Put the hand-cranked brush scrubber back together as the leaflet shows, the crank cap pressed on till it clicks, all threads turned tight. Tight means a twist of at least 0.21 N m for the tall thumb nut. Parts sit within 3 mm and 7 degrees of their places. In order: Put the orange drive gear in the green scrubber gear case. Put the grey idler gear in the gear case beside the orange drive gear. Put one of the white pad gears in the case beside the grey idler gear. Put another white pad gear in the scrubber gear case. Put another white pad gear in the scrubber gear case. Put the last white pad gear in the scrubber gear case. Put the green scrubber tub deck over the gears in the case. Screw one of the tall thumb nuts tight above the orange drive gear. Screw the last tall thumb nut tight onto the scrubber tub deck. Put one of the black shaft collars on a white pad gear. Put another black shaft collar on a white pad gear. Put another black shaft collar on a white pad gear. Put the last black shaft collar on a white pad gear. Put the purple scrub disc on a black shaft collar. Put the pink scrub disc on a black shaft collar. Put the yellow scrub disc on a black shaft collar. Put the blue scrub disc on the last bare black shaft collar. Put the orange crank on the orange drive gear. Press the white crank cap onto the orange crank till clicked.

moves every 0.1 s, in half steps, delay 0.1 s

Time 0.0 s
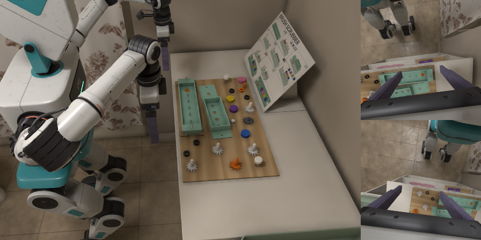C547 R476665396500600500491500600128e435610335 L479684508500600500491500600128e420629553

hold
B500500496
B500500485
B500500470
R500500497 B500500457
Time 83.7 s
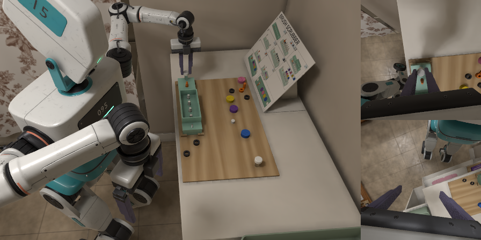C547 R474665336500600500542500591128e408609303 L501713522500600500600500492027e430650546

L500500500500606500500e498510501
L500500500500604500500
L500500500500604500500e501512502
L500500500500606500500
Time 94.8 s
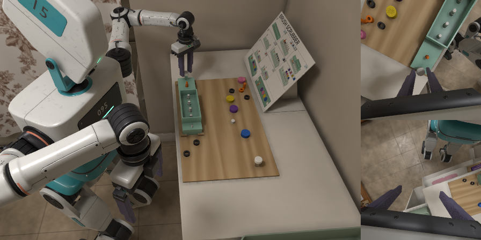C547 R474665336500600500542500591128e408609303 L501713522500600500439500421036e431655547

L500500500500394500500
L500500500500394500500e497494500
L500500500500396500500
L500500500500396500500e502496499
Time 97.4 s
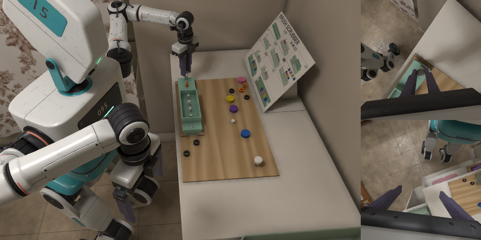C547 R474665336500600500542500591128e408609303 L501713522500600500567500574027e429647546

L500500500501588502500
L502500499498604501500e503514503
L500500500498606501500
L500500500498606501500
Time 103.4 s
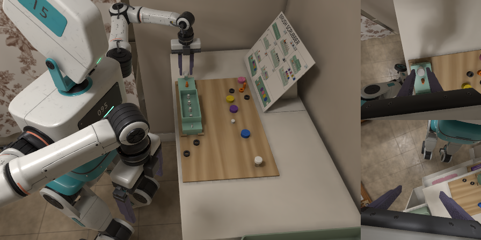C547 R474665336500600500542500591128e408609303 L501714522500600500597500526037e430649546

L500500500500402500500e502496499
L500500500500440500500
L500500500500478500500
hold
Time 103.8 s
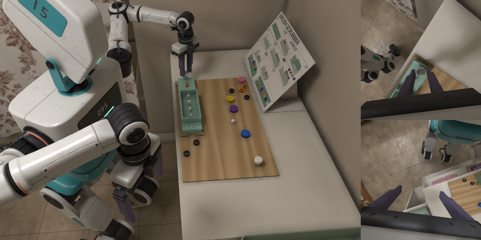C547 R474665336500600500542500591128e408609303 L501714522500600500567500574037e430648546

L500500500500500500463
hold
hold
hold
hold
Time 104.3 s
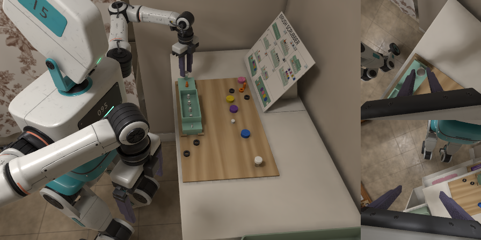C547 R474665336500600500542500591128e408609303 L501714522500600500567500575027e430648546

hold
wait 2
L500500500500544500500
L500500500500586500500e501508502
L500500500500600500500
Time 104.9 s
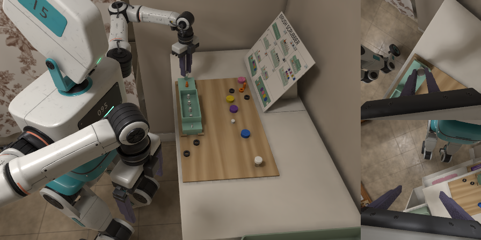C547 R474665336500600500542500591128e408609303 L501714522500600500582500558027e430649546

L500498500500600500500e501510502
L499500498500600500500
L500500500500600500500
L500498500500600500500e501510502
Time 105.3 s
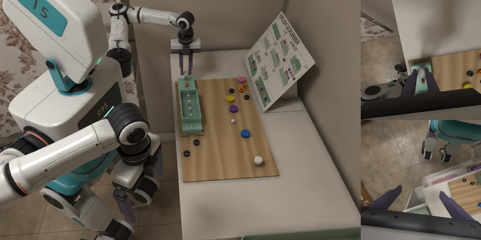C547 R474665336500600500542500591128e408609303 L501714522500600500599500486027e430650546

L499498498500600500500
L499498498500602500500
L499498498500602500500e503510500
L499498498498600501500
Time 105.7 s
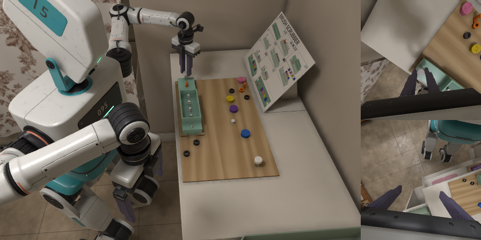C547 R474665336500600500542500591128e408609303 L501714522500600501562500421027e430652546

L499498498498600501500
L499498498500600500500e498510501
L500498500500602500500
L500500500498602501500
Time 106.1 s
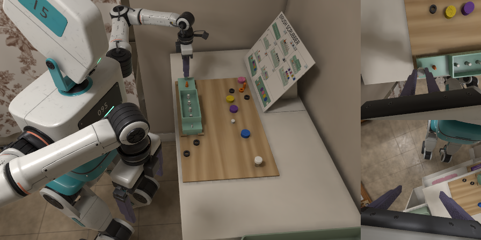C547 R474665336500600500542500591128e408609303 L501714522500600501500501400027e430654546

L500498500498600501500e501510502
L500498500498600501500
L500498500500602500500
L498498501500602500500e500506500
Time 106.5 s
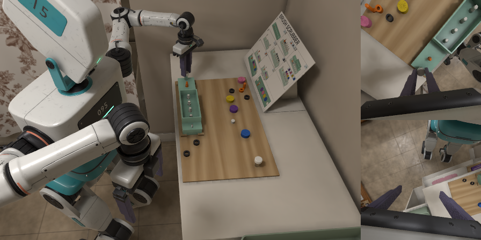C547 R474665336500600500542500591128e408609303 L501714522500600500425500434027e431655547

L498500501500602500500
L499500498498604501500
L499500496498604501500e506508500
L500500497500602500500
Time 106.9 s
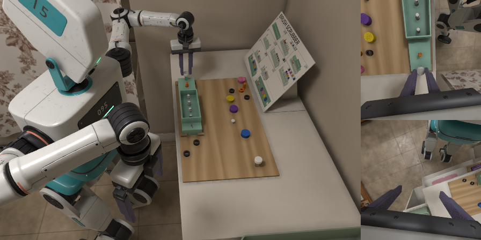C547 R474665336500600500542500591128e408609303 L501714523500600500400500504028e431656547

L500500500500596500500
L498500501500560500500
L498500501500522500500
hold
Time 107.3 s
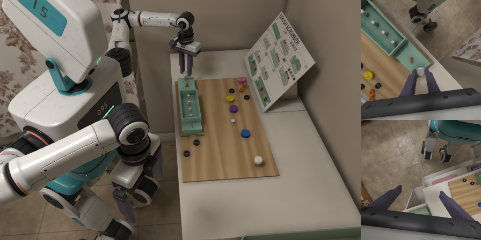C547 R474665336500600500542500591128e408609303 L501714522500600500417500555027e431656547

hold
L497500500500502503510
L497500500500502503490
L497500500500500500490
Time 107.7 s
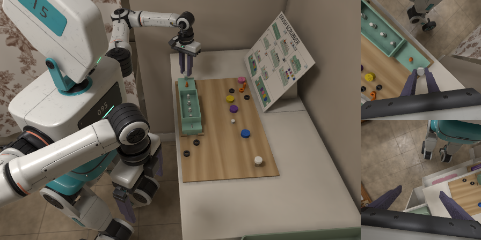C547 R474665336500600500542500591128e408609303 L501714522500600500417500556026e431656547

L497500500500500500490
L500498500500500500463
hold
hold
